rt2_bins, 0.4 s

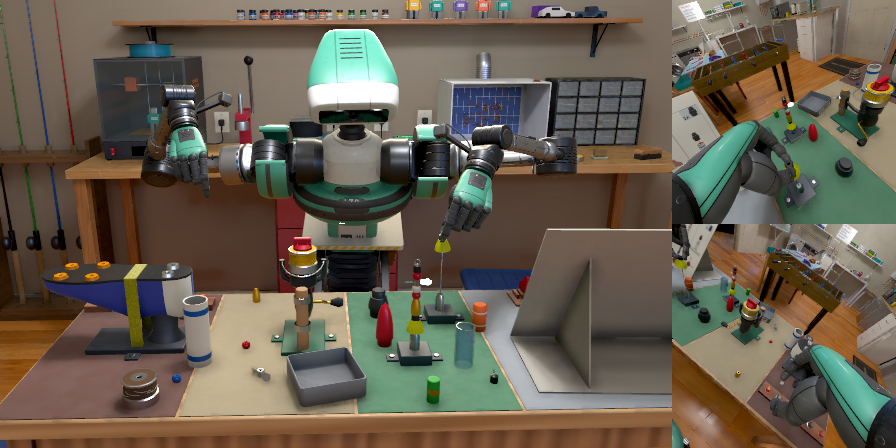R 396 -312 243, -4 16 -99, 97 26 0, 17, tips 15 24 124, 15 70 126, 7 43 74, -10 40 66, -21 39 59. L 521 188 183, -4 -38 -93, -99 12 -1, 1, tips 17 -35 124, 17 -58 125, 6 -45 63, -10 -43 56, -22 -42 51. Base. Camera 1652 20 545, -96 -4 -29, -4 100 -1

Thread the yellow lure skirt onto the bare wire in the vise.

0 128 128 128 128 128 128 209 128 128 128 128 128 128 128 128 128 128 128 128 128 128 128 128 128 83 128 128 128 255 128 128 128 128 128 128 128 128 128 128 128 128 128 128 128 128 128 128
